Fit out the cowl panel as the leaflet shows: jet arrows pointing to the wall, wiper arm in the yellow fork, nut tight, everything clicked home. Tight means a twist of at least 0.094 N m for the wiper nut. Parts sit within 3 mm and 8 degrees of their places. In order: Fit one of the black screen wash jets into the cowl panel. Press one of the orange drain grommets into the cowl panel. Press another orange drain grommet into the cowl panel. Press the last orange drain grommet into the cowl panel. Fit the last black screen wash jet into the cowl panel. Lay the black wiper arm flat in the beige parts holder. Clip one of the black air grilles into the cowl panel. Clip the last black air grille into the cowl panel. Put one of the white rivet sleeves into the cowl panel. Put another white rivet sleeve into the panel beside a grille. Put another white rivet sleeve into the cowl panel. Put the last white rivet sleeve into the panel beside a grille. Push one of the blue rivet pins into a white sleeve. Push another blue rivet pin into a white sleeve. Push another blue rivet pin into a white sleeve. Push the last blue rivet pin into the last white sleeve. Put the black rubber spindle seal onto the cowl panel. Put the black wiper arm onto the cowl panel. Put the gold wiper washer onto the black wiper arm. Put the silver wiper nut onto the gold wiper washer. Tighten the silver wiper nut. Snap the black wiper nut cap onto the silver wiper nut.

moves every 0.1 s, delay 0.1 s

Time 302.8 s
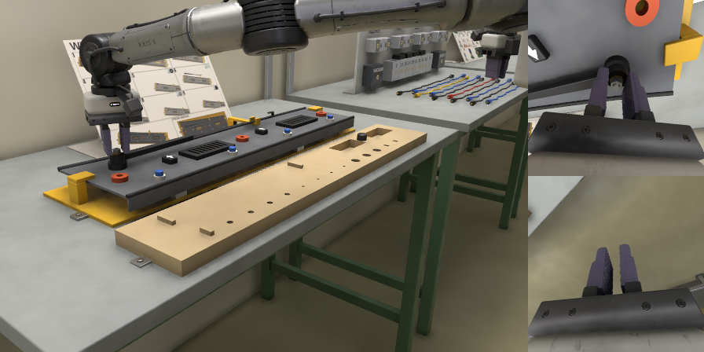C520 R659549590500600500590500544013e740507586 L430571477500600500414500448021e503507444

hold
L500500500500500500479
L500500500
hold
hold
hold
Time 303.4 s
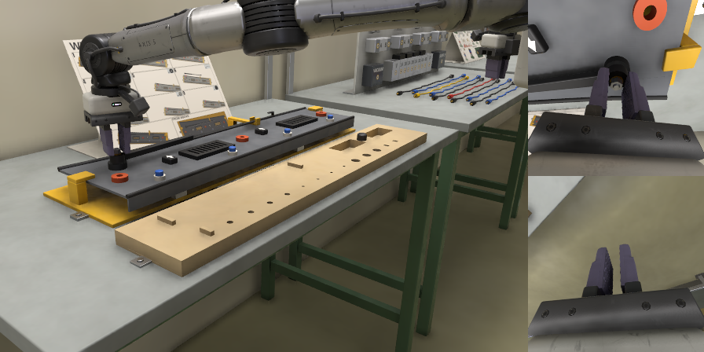C520 R659549589500600500590500544013e740507586 L430571477500600500415500447016e503507444

hold
hold
hold
L500500500500522500500
L500500500500543500500
L500500500500553500500
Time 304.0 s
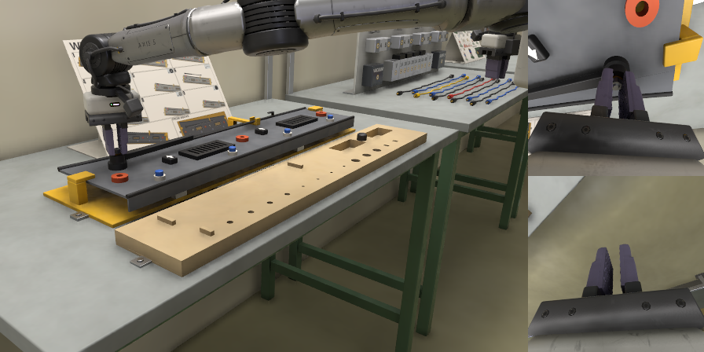C520 R659549589500600500590500544013e740507586 L430571477500600500403500474012e503508444

L500500500500553500500
L500500501500553500500
L500500501500553500500
L500500500500553500500e500497500
L500500500500553500500
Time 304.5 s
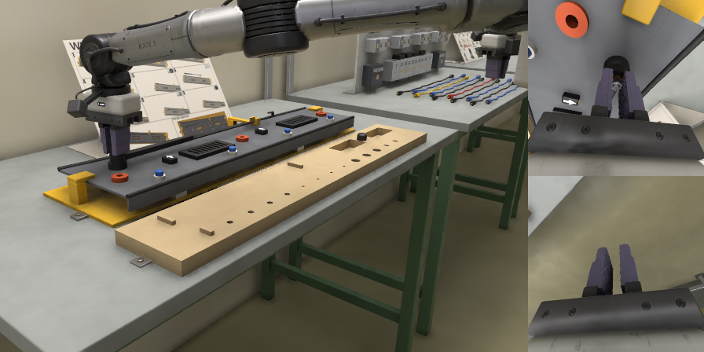C520 R659549589500600500590500544013e740507586 L430571477500600500417500556012e503508444

L500500500500553500500
L500500501500554500500
L500500501500554500500
L500500501500553500500
L500500501500553500500
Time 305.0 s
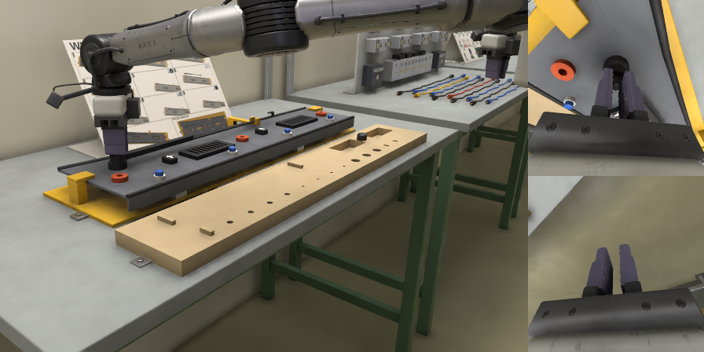C520 R659549589500600500590500544013e740507586 L430571477500600500500500600012e503508444

L500500501500553500500
L500500501500553500500e500498500
L500500501500554500500
L500500501500554500500
L500500501500553500500
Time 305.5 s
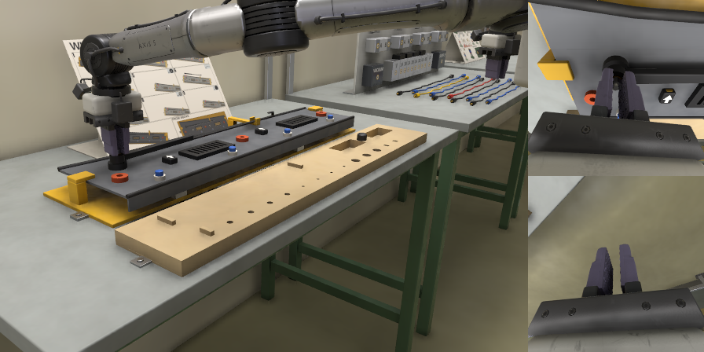C520 R659549589500600500590500544013e740507586 L430571477500600500587500549012e503508443

L500500501500553500500
L500500501500553500500
L500500501500553500500
L500500501500553500500e498498502
L500500501500553500500
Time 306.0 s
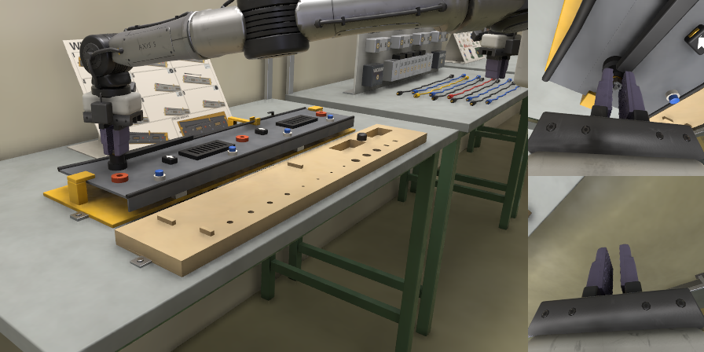C520 R659549589500600500590500544013e740507586 L430571477500600500594500466012e503509443

L500500501500554500500
L501500501500554500500
L501500501500551500500
L500500501500533500500
hold
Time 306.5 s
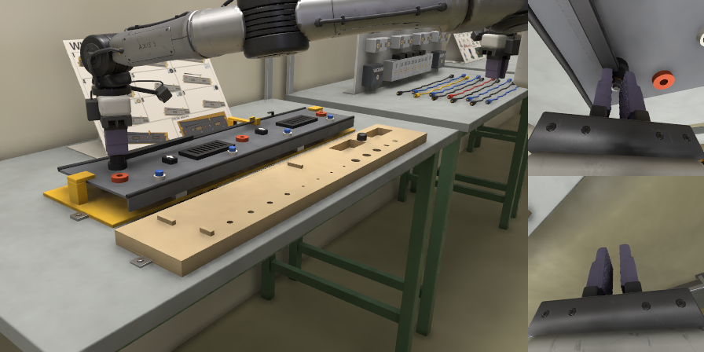C520 R659549589500600500590500544013e740507586 L430571477500600500531500405014e503508443

L499500501500503500500
hold
hold
L500500501500500500514
L500500501500500500510
hold
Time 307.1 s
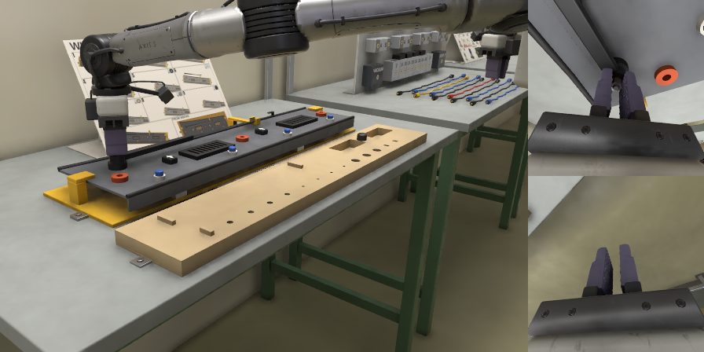C520 R659549589500600500590500544013e740507586 L430571477500600500526500403014e503509444

hold
hold
hold
hold
hold
hold
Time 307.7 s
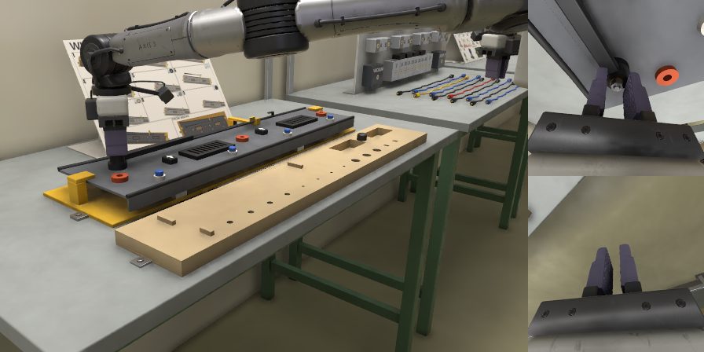C520 R659549589500600500590500544013e740507586 L430571477500600500526500403024e503509444

hold
hold
hold
L499500499
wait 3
L501493500
L503486501500499500516
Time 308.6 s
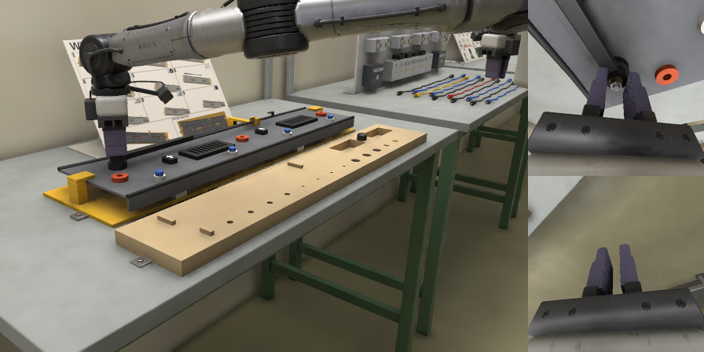C520 R659549590500600500590500544013e740507586 L430570477500600500526500403024e503508444

L514483508500494500500
L527485516500488500500
L540491523500482500500
L547497527500479500500e504488474
L550501529500477500500
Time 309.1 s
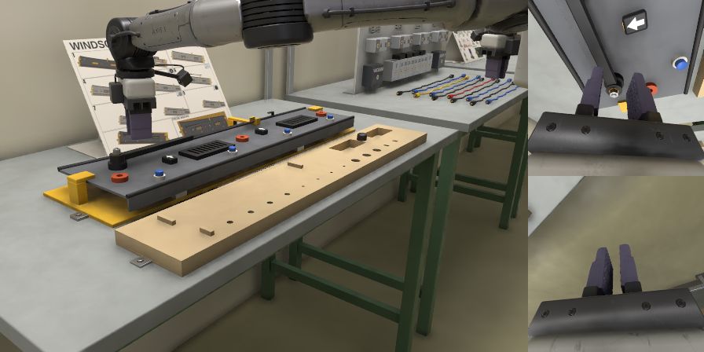C520 R659549589500600500590500544013e740507586 L443564484499600500544500410037e504504433

L550502529501477499500
L549503528501477499500
L549503528500477499500
L549503529500477499500
L550503530500477499500
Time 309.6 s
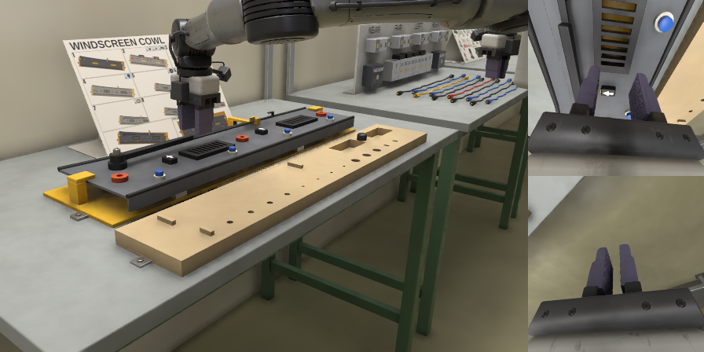C520 R659549589500600500590500544013e740508586 L468565499499600500576500436040e505502427

L550503529500477500500
L549502529500477500500
L548502529500477499500
L549502529500477499500
L549503528500477499500e497505523
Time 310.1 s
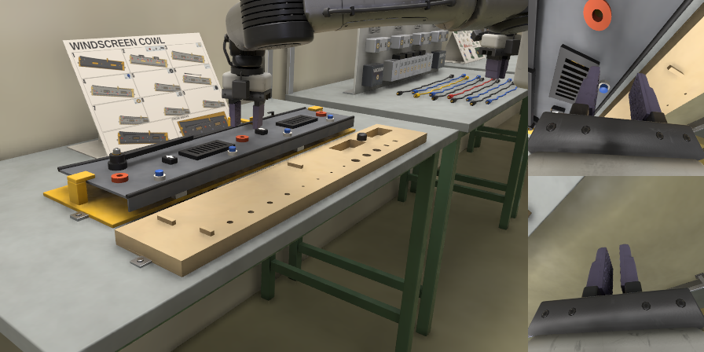C520 R659549589500600500590500544013e740508586 L496566515500600500597500476040e503505435

L549503528500477500500e497504526
L548502529500478500500
L549502529500478500500
L549502529501477499500
L549502528501477499500
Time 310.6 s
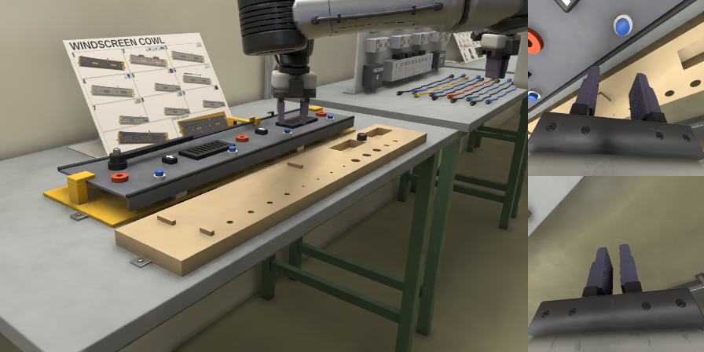C520 R659549590500600500590500544013e740508586 L522567530500600500599500517040e503509452

L548502528500477500500
L549502528500477500500
L548502528500477500500
L548502528500477499500e513510545
L547503528500477499500
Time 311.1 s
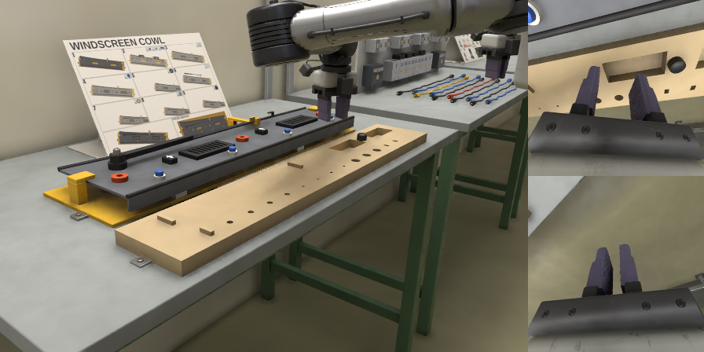C520 R659549589500600500590500544013e740508586 L545568543500600500586501552040e506515469

L544504526500478500500
L536506520500480500500
L526507514501484500500
L513505507500491500500
L504502503500497500500
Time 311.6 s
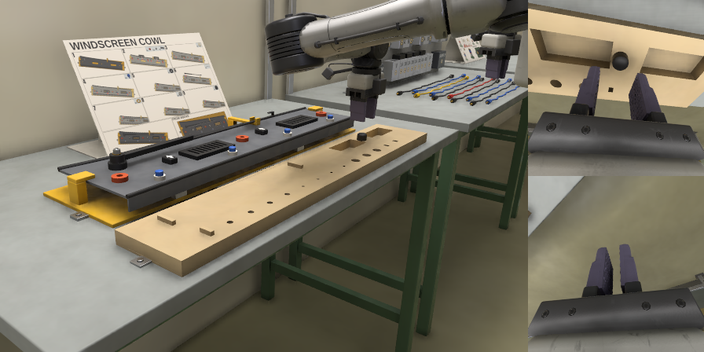C520 R659549590500600500590500544013e740507586 L564571554500600500563500578040e515521489

hold
hold
L500509500
L500518500
L500523500
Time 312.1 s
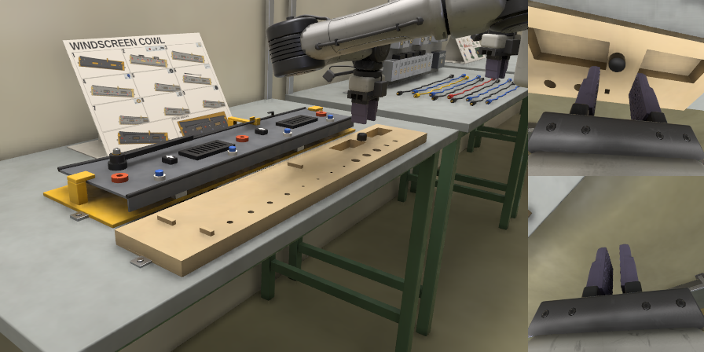C520 R659549590500600500590500544013e740507586 L564574554500600500562500578040e515522489

L500523501
L500519501
L501515500
L500508500e500500501
L500503500
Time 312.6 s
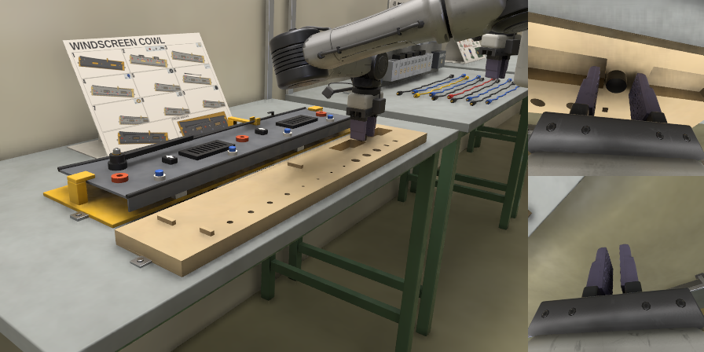C520 R659549589500600500590500544013e740507586 L564584554500600500562500578040e517527489

hold
L500500500500500500460
L500500500
hold
hold
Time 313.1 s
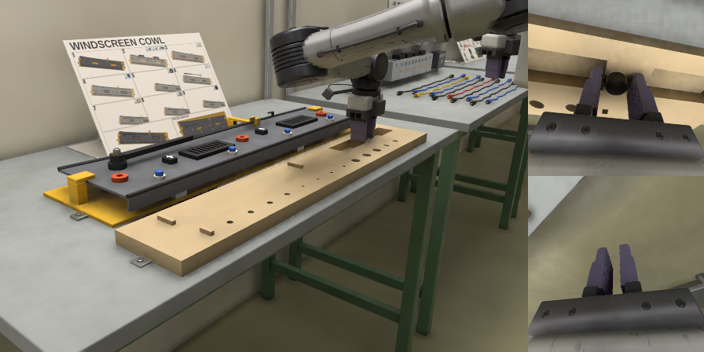C520 R659549589500600500590500544013e740508586 L564584554500600500562500578030e516526489

hold
hold
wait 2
L500484500
L498469499
L486468492
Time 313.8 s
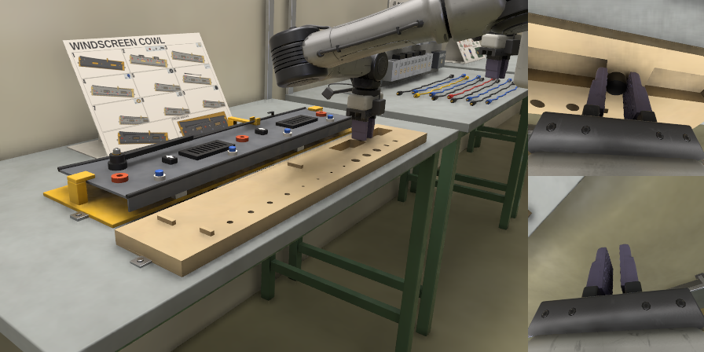C520 R659549589500600500590500544013e740508586 L564579554500600500562500578023e515524489

L472477484
L460487476
L454492473
L451496471e484485455
L451497471
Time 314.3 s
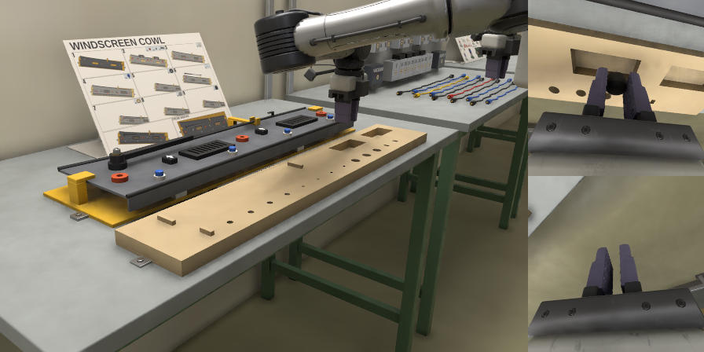C520 R659549589500600500590500544013e740508586 L549571546500600500562500578023e508518475

L451497472
L452497471
L452497472
L451497472
L451497472
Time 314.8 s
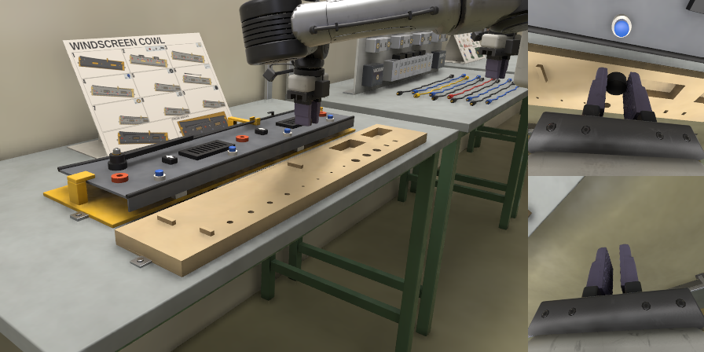C520 R659549589500600500590500544013e740507586 L521569529500600500562500578023e503510449

L451497471
L452497471
L451497471
L451497472
L451497472
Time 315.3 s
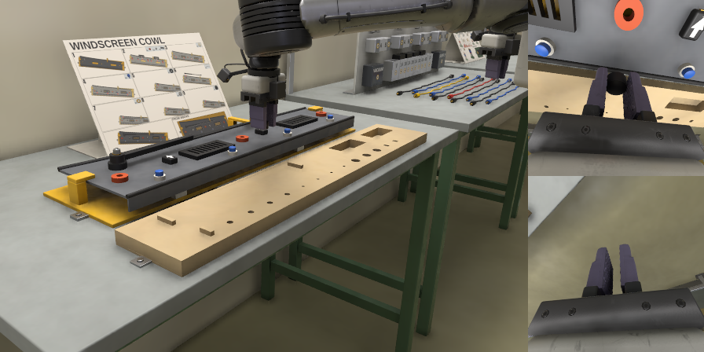C520 R659549589500600500590500544013e740507586 L495567514500600500562500578023e504506434

L452496472
L452497472
L452497472
L452497471
L451496471
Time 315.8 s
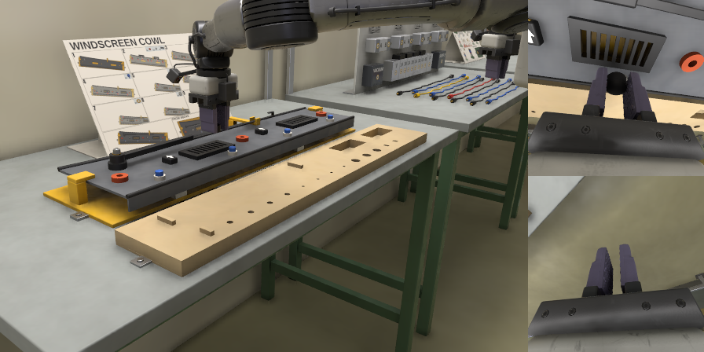C520 R659549589500600500590500544013e740507586 L470565500500600500562500578023e505503428

L451497472e498497504
L452497473
L452496473
L454497473
L456498474
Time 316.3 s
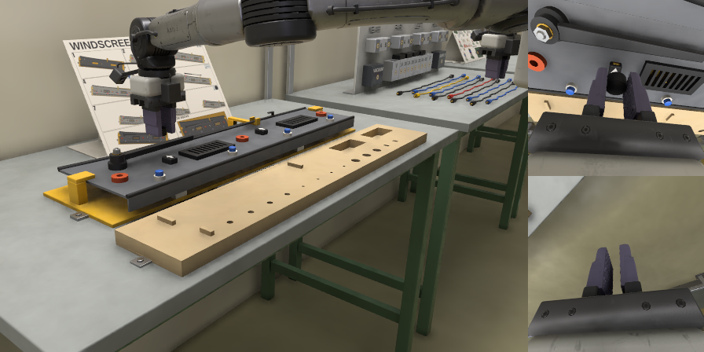C520 R659549589500600500590500544013e740507586 L444564485501600500562499578023e504504432

L463498479
L472498485
L485499493
hold
hold
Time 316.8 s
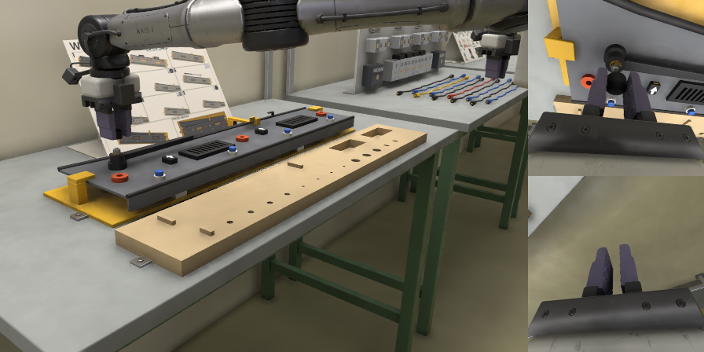C520 R659549590500600500590500544013e740507586 L430563476500600500562500578023e503506441

hold
L500500500
hold
L500504500
L501512500500500499500
L501516500
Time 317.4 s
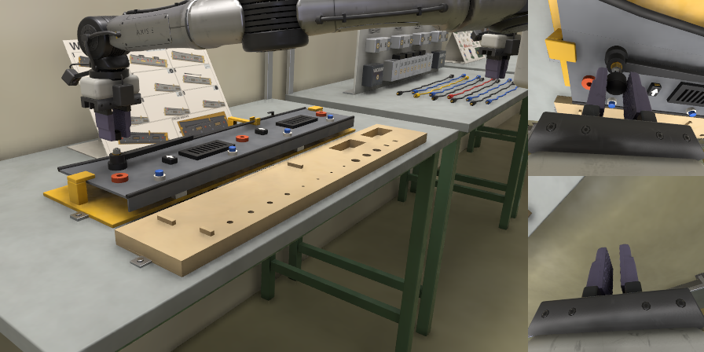C520 R659549589500600500590500544013e740507586 L430564476500600500562500578023e503506442

L501514500
L500510500
L500508500
L500508500
L500509500
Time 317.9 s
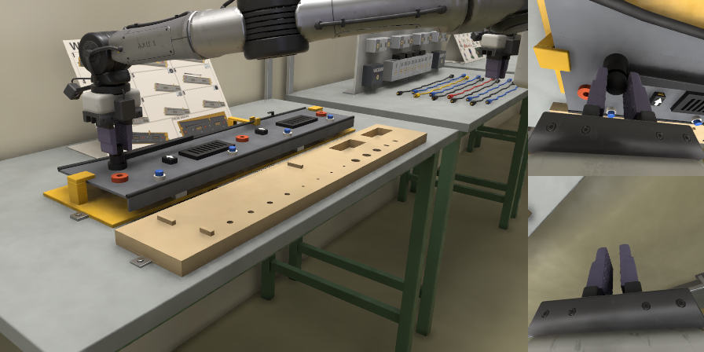C520 R659549589500600500590500544013e740507586 L430570476501600500562499578023e503509444

L500509500
hold
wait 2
L500504500
L500500500
L500499500
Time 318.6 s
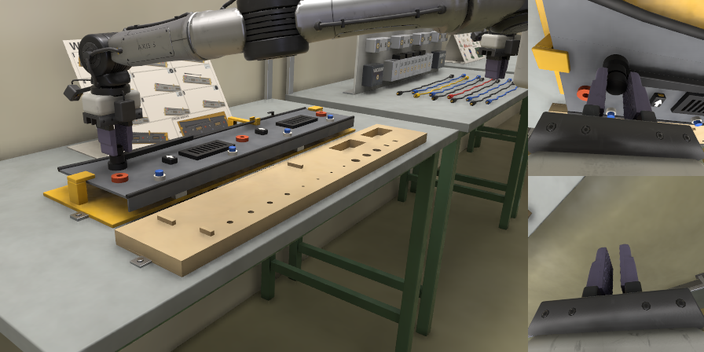C520 R659549589500600500590500544013e740508586 L430570476501600500562499578023e503509444

hold
hold
L500500500
L500500500500500500514
L500501500500500500510
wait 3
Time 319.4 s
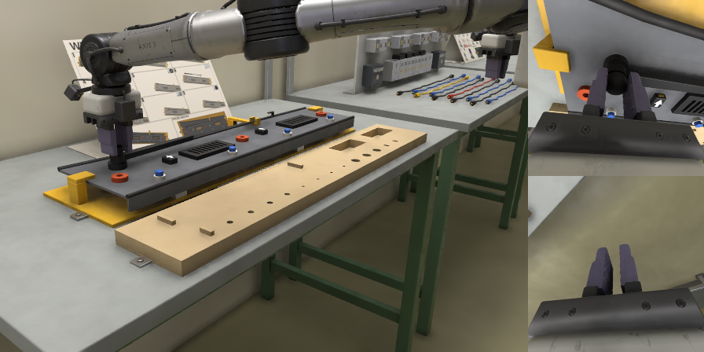C520 R659549589500600500590500544013e740507586 L430571476500600500562500578031e503509443

L500500500
hold
hold
L500489500500500500527
L501477500500500500540
L505467502500500500540
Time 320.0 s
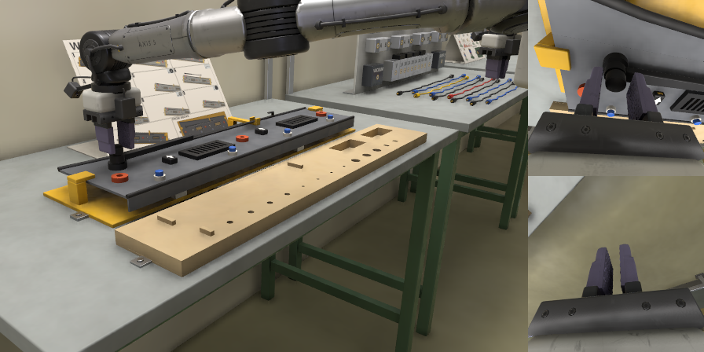C520 R659549590500600500590500544013e740508586 L430568477500600500562500578033e503509443

L512465506500500500540
L524471512500500500540e502484474
L534479517500500499540e504487473
L537485518500500499535e504489476
L535488517
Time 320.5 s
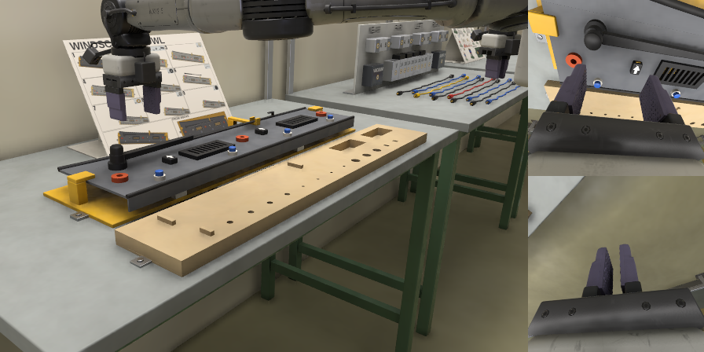C520 R659549589500600500590500544013e740507586 L441553482500600499562500578073e504501432

L529490514
L521494511
L512497506
hold
hold
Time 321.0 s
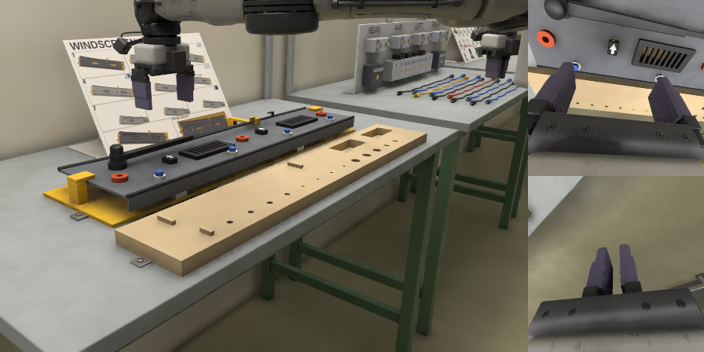C520 R659549590500600500590500544013e740507586 L453549487500600499562500578094e505499425

hold
hold
hold
hold
hold
